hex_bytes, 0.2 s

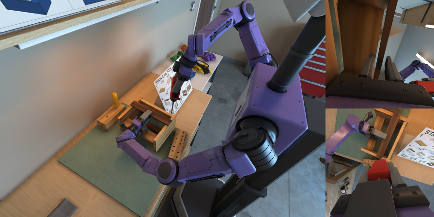R 100 474 636, -26 97 0, 0 0 100, 46. L -17 718 675, 54 -9 83, -5 -100 -7, 30. Base. Camera 874, 6 70 71, 100 -9 0

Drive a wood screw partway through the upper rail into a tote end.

8008008008008008009D67FF80782A800800800AE2800800800
